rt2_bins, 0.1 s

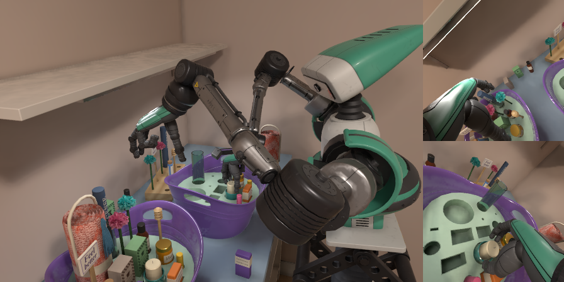R 372 -5 159, -1 -3 -100, 64 -77 1, 48, tips 15 15 125, 24 78 126, 6 78 126, -10 41 64, -22 40 57. L 478 275 378, 0 0 -100, -100 1 0, 96, tips 15 11 123, 24 -103 125, 6 -105 125, -10 -40 66, -22 -39 60. Base. Camera 135 889 684, 30 -88 -37, -95 -32 -2

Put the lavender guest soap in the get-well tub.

0 129 127 135 128 128 128 128 128 128 128 128 128 128 128 128 128 128 128 128 128 128 129 122 125 120 128 128 117 47 128 127 128 128 130 128 128 130 128 128 128 128 128 128 128 128 128 128
